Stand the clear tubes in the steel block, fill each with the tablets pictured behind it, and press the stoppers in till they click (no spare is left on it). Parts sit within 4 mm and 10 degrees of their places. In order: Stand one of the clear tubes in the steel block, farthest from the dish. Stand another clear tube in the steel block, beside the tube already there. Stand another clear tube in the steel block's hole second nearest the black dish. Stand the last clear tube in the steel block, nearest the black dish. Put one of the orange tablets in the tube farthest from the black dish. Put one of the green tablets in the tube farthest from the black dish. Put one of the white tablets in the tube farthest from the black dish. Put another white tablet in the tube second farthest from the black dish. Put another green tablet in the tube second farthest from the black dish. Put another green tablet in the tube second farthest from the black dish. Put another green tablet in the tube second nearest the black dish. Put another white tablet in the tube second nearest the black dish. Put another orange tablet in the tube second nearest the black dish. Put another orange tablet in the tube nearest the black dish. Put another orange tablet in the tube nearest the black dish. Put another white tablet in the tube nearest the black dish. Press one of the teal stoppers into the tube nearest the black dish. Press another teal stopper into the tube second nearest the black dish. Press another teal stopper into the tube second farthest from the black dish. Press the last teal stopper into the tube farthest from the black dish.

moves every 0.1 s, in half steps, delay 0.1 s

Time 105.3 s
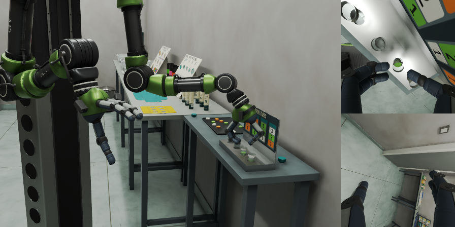C515 R475567432565554446542416466126t500425646i512574647m488574647e383550508 L571606544506600496585493447033t500526630i512476631m488475631e471555581

L473426573501502496500
L476416589
L484410598
L501406598500500498500
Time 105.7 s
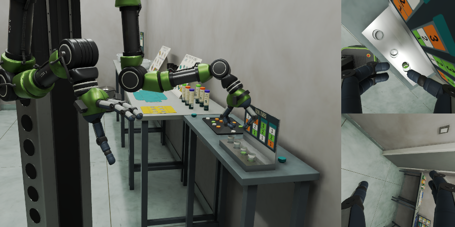C515 R475566432565554446542416466126t500425646i512574647m488574647e383550508 L568593557508600496584491447033t500526630i512476631m488475631e465556583

L517404597
L531408596
L542418597500498500500
L547438602
